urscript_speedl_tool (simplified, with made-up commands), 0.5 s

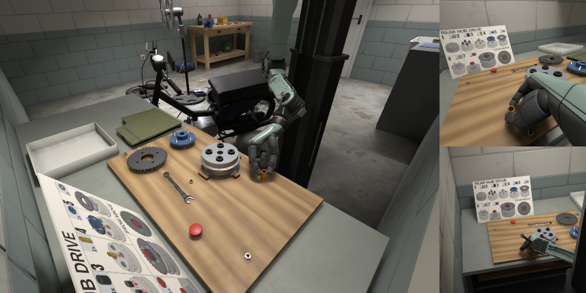R 142 475 548, 4 77 -64, -100 0 -7, 4, tips 19 41 148, 21 75 150, 8 53 88, -13 49 78. Base. Camera 534, -1 56 83, 100 2 0

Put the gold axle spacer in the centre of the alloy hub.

speedl(in_tool([0.072, 0.073, -0.060, 0.17, -0.01, -0.19]), a=5)
rq_move(255)
set_thumb([0.000, 0.003, -0.001])
set_index([0.000, -0.004, -0.001])
set_middle([0.000, 0.002, -0.011])
set_ring([0.000, 0.002, -0.009])
set_base([0.000, 0.000, 0.000])
